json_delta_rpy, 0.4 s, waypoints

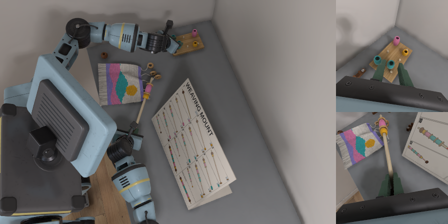R 417 168 48, 31 63 -71, 90 -44 0, 10. L 676 569 74, 59 44 -68, 58 -81 -2, 33. Base. Camera 407 -418 1440, 11 42 -90, 98 -18 3

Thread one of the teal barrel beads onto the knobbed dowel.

{"right": {"position": {"x": 0.0, "y": 0.0, "z": 0.2}, "rotation": {"roll": 0.1, "pitch": 0.0, "yaw": 0.0}, "grip": 0.00}, "left": {"position": {"x": -0.3, "y": -0.4, "z": 0.1}}, "base": {"forward": 0.2, "left": 0.0, "turn_left": 0.0}}
